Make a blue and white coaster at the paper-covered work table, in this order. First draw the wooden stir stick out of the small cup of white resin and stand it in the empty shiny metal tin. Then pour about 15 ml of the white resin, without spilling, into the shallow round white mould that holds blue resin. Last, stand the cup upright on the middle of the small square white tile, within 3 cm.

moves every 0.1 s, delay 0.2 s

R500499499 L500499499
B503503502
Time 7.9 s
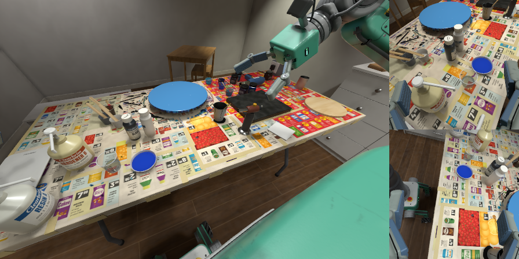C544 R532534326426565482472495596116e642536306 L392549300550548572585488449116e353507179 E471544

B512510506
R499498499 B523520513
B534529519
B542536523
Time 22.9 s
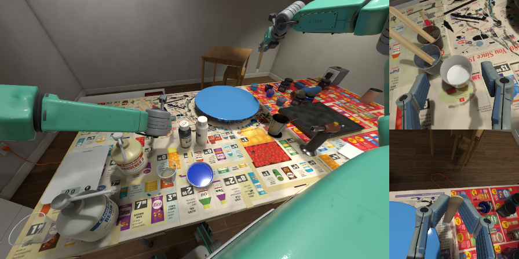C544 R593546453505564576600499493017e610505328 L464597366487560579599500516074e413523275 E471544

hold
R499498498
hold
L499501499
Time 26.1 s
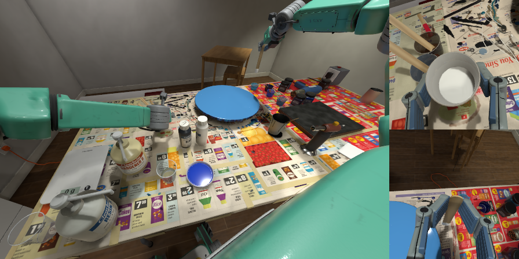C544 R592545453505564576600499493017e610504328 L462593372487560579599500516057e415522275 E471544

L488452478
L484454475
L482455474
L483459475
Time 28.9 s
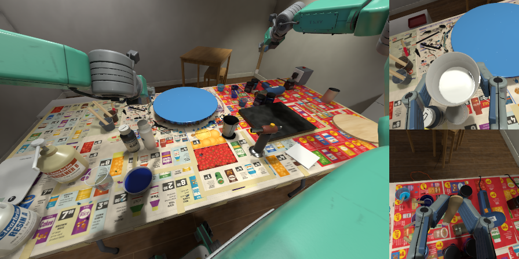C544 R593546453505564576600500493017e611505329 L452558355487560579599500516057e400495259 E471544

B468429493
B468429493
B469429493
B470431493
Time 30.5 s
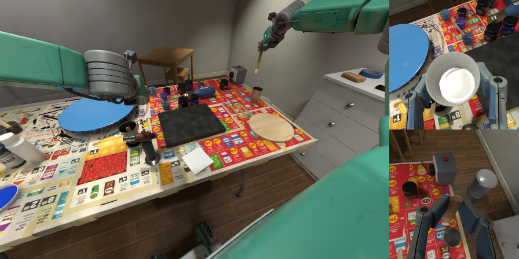C544 R592546453505564576600500493017e609504328 L451558355487560579599501516057e397495258 E471544

B496492499
hold
hold
hold
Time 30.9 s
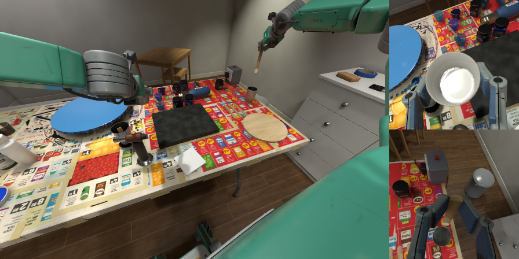C544 R591545452505564576600500493017e609504328 L450558355487560579599500516057e397495258 E471544

hold
hold
hold
hold
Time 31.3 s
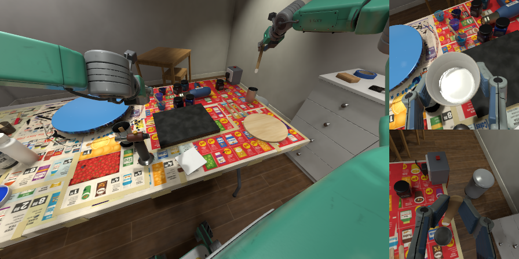C544 R592545453505564576600500493017e610504328 L451558355487560579599500516057e399495259 E471544

hold
hold
hold
E509501
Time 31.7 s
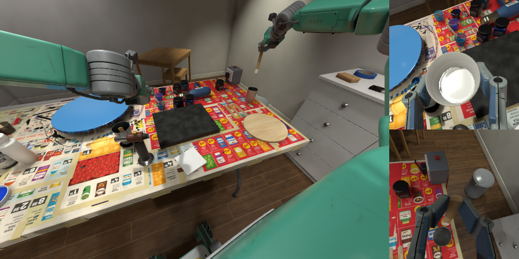C544 R593545453505564576600500493017e610504328 L452558355487560579599500516057e399495259 E471544

E532505
E563509
E586512
E588512
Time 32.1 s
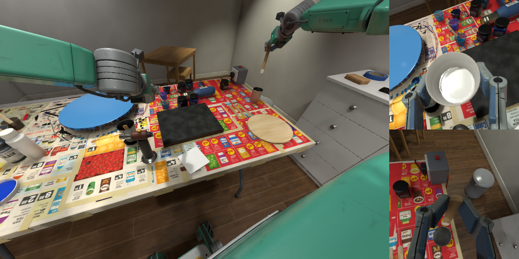C545 R614545443513564575599500484017e619504317 L464558359495560580600500507057e402495269 E477545

E567509
hold
hold
hold
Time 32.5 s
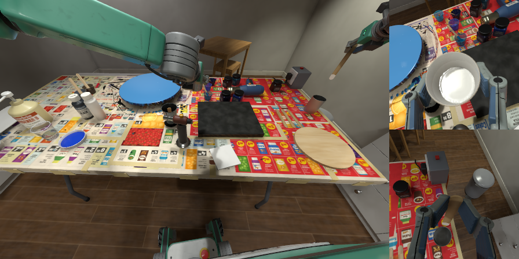C548 R674544398535564568589500454017e641503277 L505557364519560578597500476057e419494297 E495547

hold
hold
hold
R498503496 L494498498
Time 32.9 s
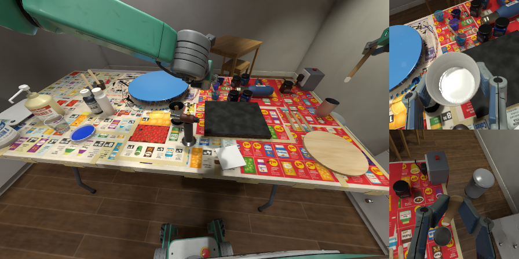C548 R677544395536564567588500453017e641503274 L508557364521560577597500474057e420494298 E496547

R497509494 L488499497500499500500
R496518491 L477499495500497500500
R494524489 L467499494500495500500
R494531487500499500500 L455499493500494500500
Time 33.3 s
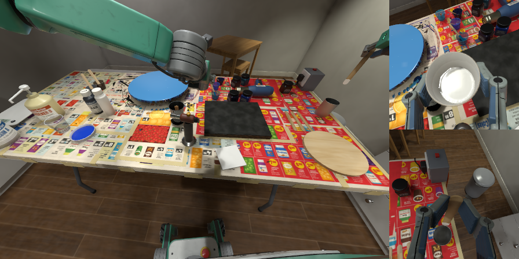C548 R676548393536564567588500453017e643504273 L504557363519560577597500476057e417493297 E496547

R494534487 L447500492500494500500
R495535489 L443500491500493500500
R495536491 L442499491500492500500
R496537493 L441500491500492500500
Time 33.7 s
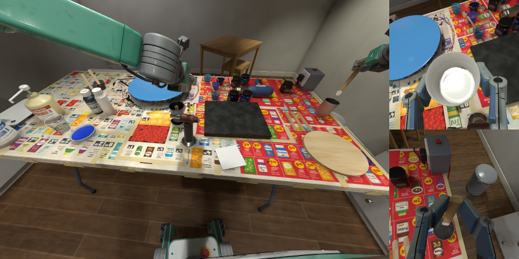C548 R675562389536564568588500453017e646507270 L484558361513560579599500484057e402492293 E496547

R496536494 L441500491500492500500
R497532493 L441500490499493500500
R497527494 L441500490499493500500
R498520495 L441499490500492500500
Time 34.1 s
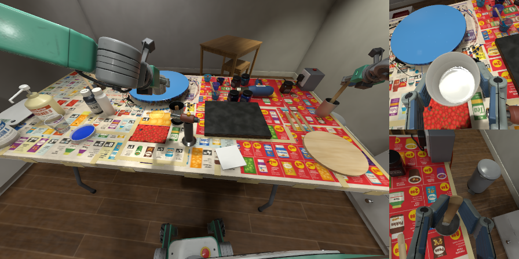C548 R674578387536565567588500453017e647512271 L460558357505560580600500494057e384492285 E496547

R498514496 L441500491500492501500
R498508497 L442499491500492501500
R498504498501500500528 L442500491500492500500
L441500490500492500500
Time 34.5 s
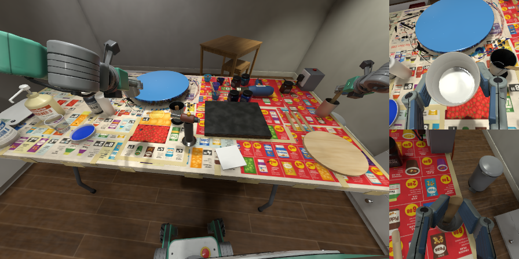C548 R673585386536564568588500453017e648515271 L437559354496560580600500505057e368495274 E496547

R499499498500500500500 L441501491500493500500
L442501491500493500500
L443505491500492500500
L446510491500491500500
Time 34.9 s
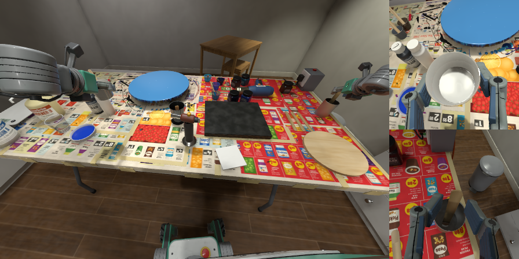C548 R673586386536564568588500453045e648516272 L413559350489560579599499515057e354501259 E496547

L448516491500491501500
L450523491500490501500
L452528491500490500500
R498495497 L453532491500490500500
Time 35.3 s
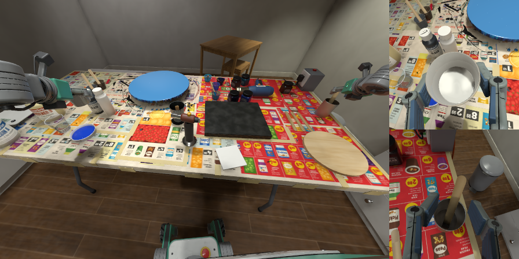C548 R674586386536564568588500453045e648516272 L392566347479560577596500527057e345510248 E496547

R497491495 L454532491500490500500
R495484490 L457532490499491500500
R493478486 L460529491498492500500
R489473481 L468526492495495501500
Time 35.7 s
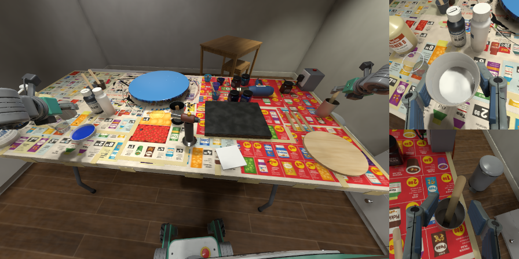C548 R673583385536564568588500453045e650515269 L374580344469561573592500539057e340520241 E496547

R486470476 L475522494491497501500
R483470472 L485518495487501501500
R481471468 L491514496485504502500
R478473465e517532464 L495511497484506502500
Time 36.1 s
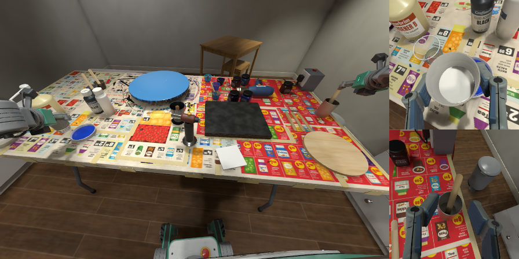C548 R668572376536564568589500453045e655515257 L363590342465568564590506543057e340523240 E496547

R475474464e516554469 L496510498483508502500
R475475462 L497509499484509503500
R476475462e505549481 L497509499485510503500e505492512
R478476466e502529486 L496508499485511504500e508489516
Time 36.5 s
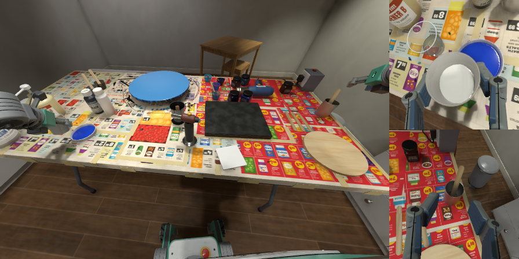C548 R658562362536564568589500454045e661535243 L361595341468580550594518530057e342518245 E496547

R482480470e501514489 L495507500486512504500
R487485479e500506495 L495505501487513504500
R492490486e500499498 L496505501488514504500
R496495493 L496505501489514505500
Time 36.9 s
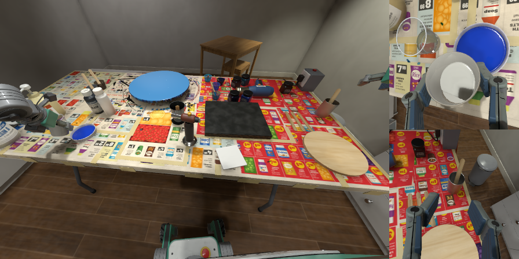C548 R650554350536564568589500454045e662545238 L360598342471588539596527510057e345514250 E496547

L496504501490514505500
L496503501491512505500
R500498499 L497503501493510504500
L498502501495507503500
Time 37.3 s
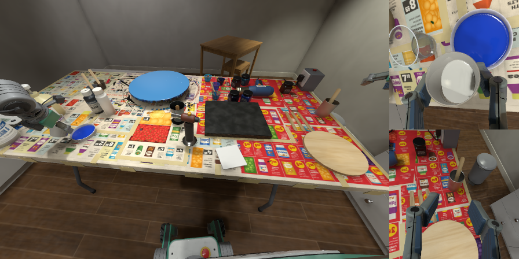C548 R649553349536564568588500453045e662544238 L358600342472591531593533487057e348511255 E496547

L498500500497504501500
hold
hold
hold
